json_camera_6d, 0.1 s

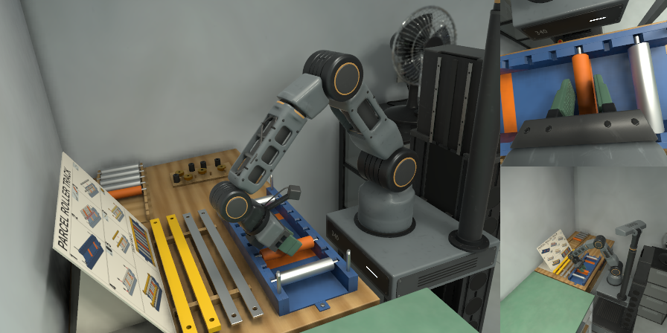R 87 172 968, 68 53 50, 34 37 -86, 34. Base. Camera 616, -8 -91 -42
{"arm": {"position": [0.087, 0.172, 0.968], "rotation": [0.644, -0.762, -0.069, 0.345, 0.370, -0.863], "gripper": 0.034}, "base": [0.000, 0.000, 0.000]}

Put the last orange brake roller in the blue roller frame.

{"arm": {"position": [0.078, 0.145, 0.962], "rotation": [0.679, -0.728, -0.098, 0.314, 0.408, -0.857], "gripper": 0.034}, "base": [0.000, 0.000, 0.000]}
